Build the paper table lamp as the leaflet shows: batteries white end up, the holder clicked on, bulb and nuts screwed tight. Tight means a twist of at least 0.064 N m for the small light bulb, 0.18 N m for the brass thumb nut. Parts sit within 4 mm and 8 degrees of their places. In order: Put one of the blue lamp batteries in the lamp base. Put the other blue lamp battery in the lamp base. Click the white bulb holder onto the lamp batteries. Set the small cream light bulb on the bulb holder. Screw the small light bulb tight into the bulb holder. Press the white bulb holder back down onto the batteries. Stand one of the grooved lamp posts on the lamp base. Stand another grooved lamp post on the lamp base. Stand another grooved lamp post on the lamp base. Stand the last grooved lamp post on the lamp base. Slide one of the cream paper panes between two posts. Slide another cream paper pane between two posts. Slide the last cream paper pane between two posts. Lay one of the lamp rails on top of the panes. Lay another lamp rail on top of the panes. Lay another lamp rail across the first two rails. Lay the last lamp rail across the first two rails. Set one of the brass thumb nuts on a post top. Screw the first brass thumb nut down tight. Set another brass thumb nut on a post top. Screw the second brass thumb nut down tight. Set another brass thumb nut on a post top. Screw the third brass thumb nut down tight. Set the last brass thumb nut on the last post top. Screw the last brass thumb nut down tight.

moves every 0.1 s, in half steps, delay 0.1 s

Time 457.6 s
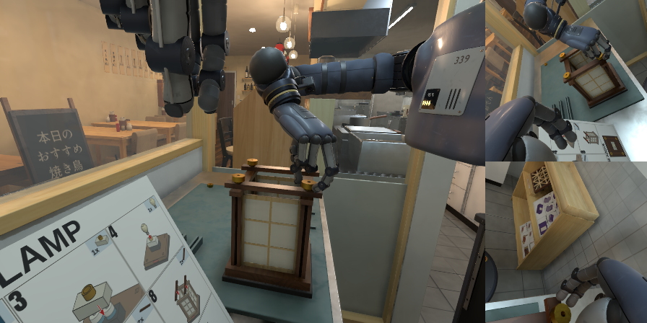C514 R526535356500600500568500427030t515524625i524569626m506569626r490540566l479539559e528488447 L488499286500600500495500400020t515471624i524435625m506436625r490460566l479461560e554479250

R500500500501396502500e490480404
R500500500501398502500
R500500500501398502500e501480410
R500502500502396504500e505460412
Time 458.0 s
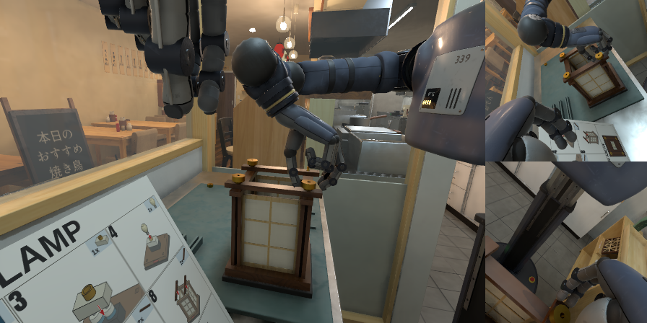C514 R527534356501600499600499497030t515524625i524569626m506569626r490540566l479539559e526487427 L488499286500600500495500400020t515471624i524435625m506436625r490460566l479461560e554478250

R498500501502396504500e509456426
R498500501503400503500
R498500501503414503500e511468456
R498500501502434504500e508464468
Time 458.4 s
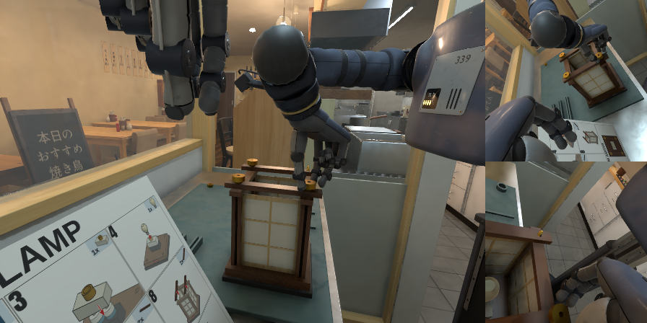C514 R527535356501600499573500568030t515524625i524569626m506569626r490540566l479539559e527480411 L488499286500600500495500400020t515471624i524435625m506436625r490460566l479461560e554479250

R499500503501462502500
hold
hold
hold
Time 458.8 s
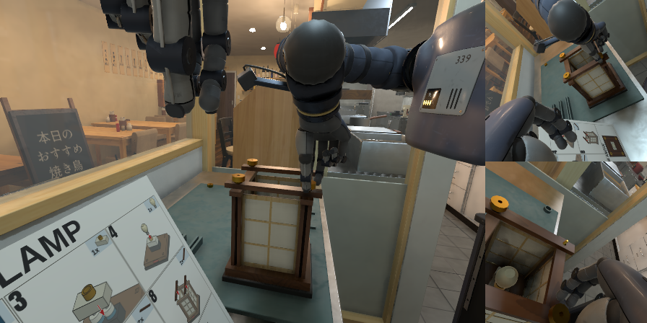C514 R527535356501600500548500588030t515524625i524569626m506569626r490540566l479539559e528476407 L488499286500600500495500400020t515471624i524435625m506436625r490460566l479461560e554479250

hold
hold
Rt500507500i500494500m500494500
R500500500
Rt500507500i500493500m500494500
